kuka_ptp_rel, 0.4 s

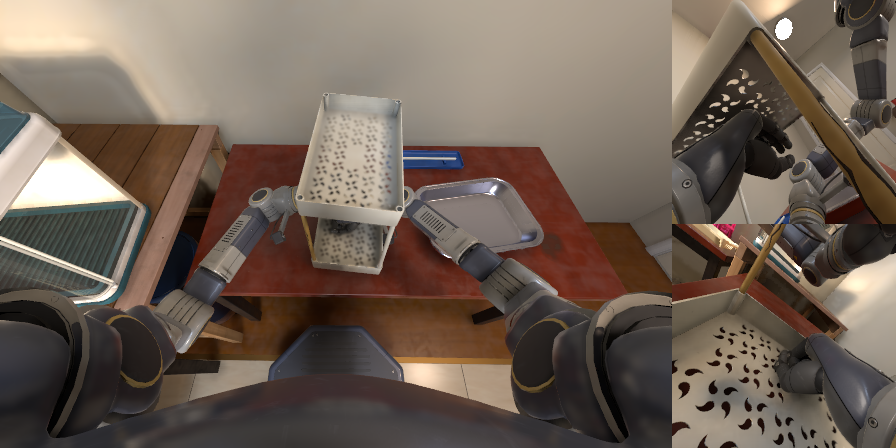R joints 35 41 -81 63 102 -53 -83, 476 0 603, 1 35 -94, 10 93 35, 0, tips 33 69 97, 19 47 58, 6 40 64, -10 37 59, -22 37 55. L joints 36 28 -64 73 136 -69 -101, 438 -55 818, 1 -95 -32, -1 32 -95, 8, tips 15 -35 124, 21 -58 125, 4 -59 126, -12 -58 122, -28 -61 109. Torso joints 427. Base. Head 0 59. Camera 100 0 1272, 51 0 -86, 1 -100 0

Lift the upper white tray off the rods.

R: PTP_REL {A1 -0.24, A2 0.09, A3 0.17, A4 -0.26, A5 0.14, A6 -0.04, A7 -0.11}
L: PTP_REL {A1 0.80, A2 -0.58, A3 -0.29, A4 0.84, A5 -0.62, A6 -0.07, A7 0.43}
L: SET_middle({middle_x -1.0, middle_y 0.8, middle_z -0.1})
